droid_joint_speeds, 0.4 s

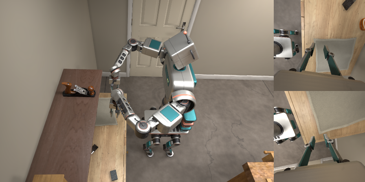R joints 97 18 -102 87 -113 94 131, 567 -68 134, 4 2 -100, 100 0 4, 37. L joints 93 40 -92 104 -130 109 114, 551 224 158, 11 6 -99, 99 -11 10, 37. Torso joints 355. Camera 464 1065 1474, -6 -64 -76, -100 3 6

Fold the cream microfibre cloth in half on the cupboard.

[-0.10, -0.02, -0.07, -0.10, -0.03, -0.10, -0.20, 0.74, -0.26, 0.01, 0.06, -0.05, -0.06, -0.15, 0.35, 0.74, 0.000]
